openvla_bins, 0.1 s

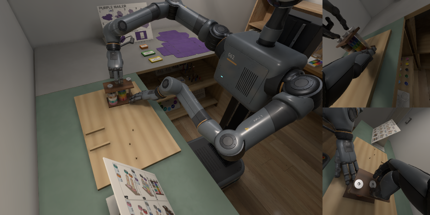R -208 -144 842, -7 70 71, 13 72 -69, 30, tips 16 24 123, 26 70 125, 6 70 125, -13 40 66. L -67 -10 928, -11 69 72, 93 32 -16, 28, tips 58 -103 74, 33 -143 96, 6 -153 101, -22 -144 97. Base. Camera 660, 5 -70 -71

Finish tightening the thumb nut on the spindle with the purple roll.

128 128 128 130 98 97 79 128 128 128 128 128 128 128 128 128 128 128 128 128 128 128 128 128 128 34 128 128 128 128 128 128 128 128 128 128 128 128 128 128 128
